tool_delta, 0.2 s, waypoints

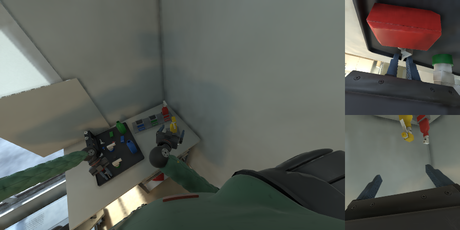R 5 554 375, 28 36 89, -95 0 30, 110. L -439 881 210, 49 74 -45, 68 0 74, 20. Base. Camera 902, 0 75 66, 100 0 0

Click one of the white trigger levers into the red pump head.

R500500500501501500500 L499500500500500500480 B500500500
